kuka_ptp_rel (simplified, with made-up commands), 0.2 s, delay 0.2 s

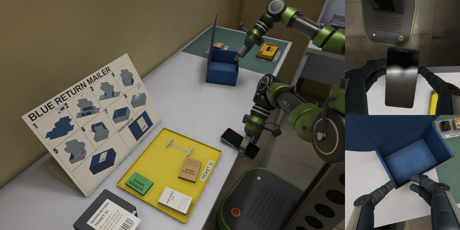R joints 7 -14 117 40 -87 73, 455 -190 155, 42 -3 -91, 7 -100 6, 30, tips 0 -24 146, 12 23 147, -12 23 146. L joints -48 -30 106 -25 -107 -40, 194 161 13, 1 -1 -100, -4 100 -1, 69, tips 0 44 145, 12 -42 146, -12 -43 146. Torso joints 707. Base. Camera 35 778 667, 49 -57 -66, -75 -66 1

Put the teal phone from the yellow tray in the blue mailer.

R: GRIP(29.6)
L: PTP_REL {A1 -0.08, A2 0.06, A3 -0.25, A4 0.07, A5 0.14, A6 0.16}
L: GRIP(76.5)
